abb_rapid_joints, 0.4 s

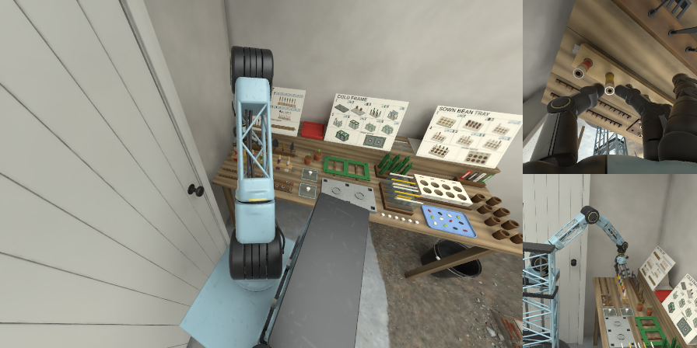R joints 62 44 9 91 -9 46 90, 479 -605 126, 0 0 -100, -75 -66 0, 16, tips 0 -22 177, 30 109 168, 0 18 178, -30 109 168. Torso joints 564. Base. Head -63 49. Camera -24 133 873, 30 -59 -75, -89 -45 0
MoveAbsJ [61.7,44.1,9.4,90.9,-9.0,45.6,90.1], vmax, fine, tool0;
g_MoveTo 16.5;
Set_thumb [0.0,-21.5,176.6];
Set_index [30.3,108.8,168.4];
Set_middle [0.0,18.3,178.3];
Set_ring [-30.3,108.6,168.3];
Set_torso [564.4];
Set_base [0.0,0.0,0.0];
Set_head [-63.0,48.8];

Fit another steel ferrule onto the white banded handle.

g_MoveTo 24.5;
Set_thumb [0.0,-25.3,176.6];
Set_index [30.3,119.1,161.2];
Set_middle [0.0,22.3,178.3];
Set_ring [-30.3,118.7,161.1];
Set_base [-0.1,0.0,0.0];
Set_head [-62.9,48.8];
